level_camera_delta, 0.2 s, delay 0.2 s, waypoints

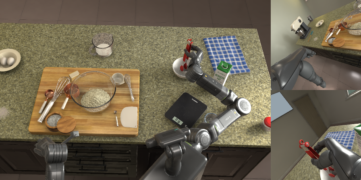R 312 1281 1142, -45 33 83, 88 0 48, 18, tips 14 29 124, 24 61 125, 6 63 126, -10 43 56, -22 42 51. L -348 1208 485, 0 100 0, 74 0 -67, 96, tips 15 12 123, 21 -106 124, 4 -106 125, -13 -107 122, -28 -104 102. Camera 2430, 0 83 56, 100 0 0

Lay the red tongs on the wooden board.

R499453500500500500484t501509498i499494498m500497499r500500500l500500500 L500500500500500500500
